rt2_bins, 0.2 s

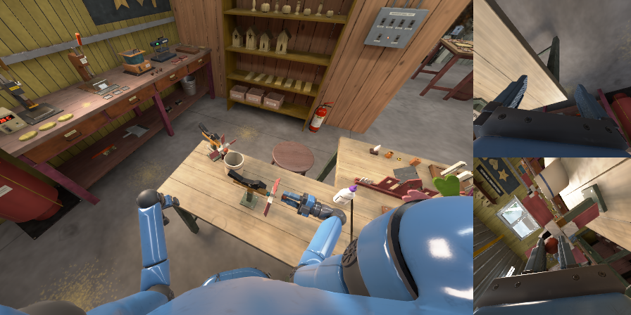R 414 -301 178, 61 79 -7, -37 20 -91, 26. L 490 278 111, 29 4 -95, -20 98 -2, 94. Base. Camera 106 -13 877, 64 -11 -76, -17 -99 0

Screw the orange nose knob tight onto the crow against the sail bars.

0 118 128 119 138 121 132 209 128 128 128 128 128 128 0 128 128 128
